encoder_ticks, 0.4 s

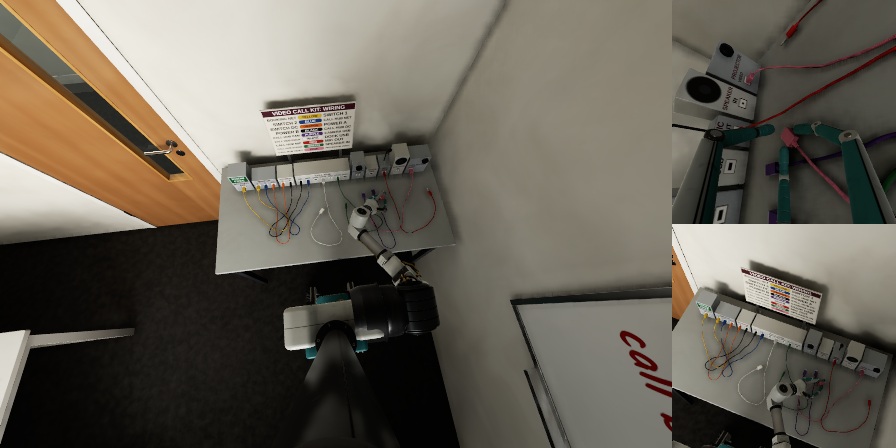R joints 11 20 -38 78 -37 -71 -85, 616 -353 23, 59 -61 -53, -37 38 -85, 34, tips 0 -23 199, 20 12 200, -20 12 200. Torso joints 483. Base. Camera 31 -14 1202, 36 -4 -93, -13 -99 0
2177,2274,1619,2938,1623,1235,1079,34,0,-23,199,20,12,200,-20,12,200,483,0,0,2048

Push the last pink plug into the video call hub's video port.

2180,2272,1617,2921,1621,1247,1090,33,0,-22,199,18,11,199,-19,11,199,483,0,0,2048
